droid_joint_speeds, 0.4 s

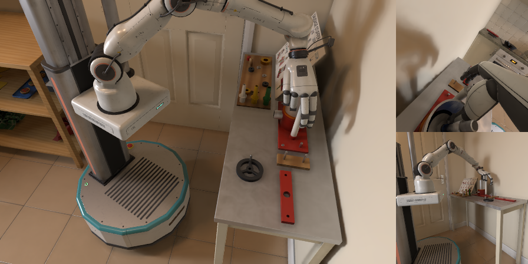R joints -37 44 68 -65 85 90, 708 317 905, 12 6 -99, 50 -87 1, 119, tips 22 -5 176, 34 136 178, 9 136 178, -14 57 94, -31 55 85. Torso joints 458. Base. Camera 840 -543 1594, -40 57 -71, 82 57 -1

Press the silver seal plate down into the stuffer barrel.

[0.00, -0.01, 0.00, 0.00, 0.01, -0.01, 0.15, 0.000, 0.000, 0.000, 0.000, 0.000, 0.000, 0.000, 0.000, 0.000, 0.000, 0.000, 0.000, 0.000, 0.000, 0.000, 0.000, 0.000, 0.000, 0.000]
